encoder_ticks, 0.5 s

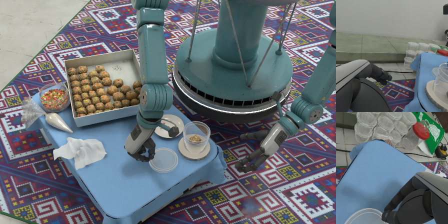R joints 45 2 -31 43 -7 -57 88, 534 -171 36, -20 28 -94, 55 -76 -34, 0, tips 15 40 124, 16 53 125, 7 44 70. L joints 30 13 -50 34 0 31 76, 428 90 32, 3 -76 -65, -100 -3 0, 96, tips 15 12 123, 21 -106 124, 4 -106 125. Torso joints 25. Camera 1102 39 851, -67 -18 -72, -28 96 2
2556,2068,1695,2540,1965,1404,3047,0,15,40,124,16,53,125,7,44,70,2392,2194,1484,2432,2045,2406,2909,96,15,12,123,21,-106,124,4,-106,125,25

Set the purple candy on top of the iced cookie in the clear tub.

2441,2128,1634,2839,1902,1283,2994,61,16,-8,125,15,101,125,7,44,74,2392,2193,1484,2432,2045,2407,2910,96,15,12,123,21,-106,124,4,-106,125,25
